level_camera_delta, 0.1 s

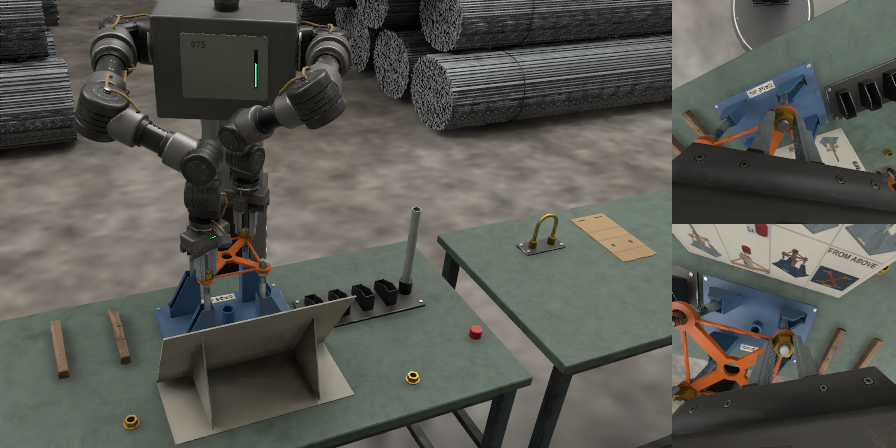R -234 996 1330, 0 100 0, -61 0 -79, 26. L -165 996 1516, 0 100 0, 98 0 -22, 26. Base. Camera 1230, 4 54 84, 100 -7 0

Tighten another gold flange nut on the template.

R500500502501505500474 L499499500500505500474 B500500500
